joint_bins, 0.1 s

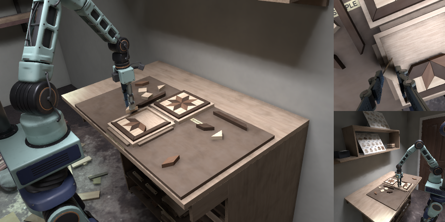R joints -31 29 -12 117 10 35 20, 432 152 85, 0 -1 -100, -12 -99 1, 30. Torso joints 439. Base. Camera -132 -950 736, 49 71 -50, 78 -61 -10

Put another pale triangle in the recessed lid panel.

140 123 129 136 128 123 113 39 128 128 128 128
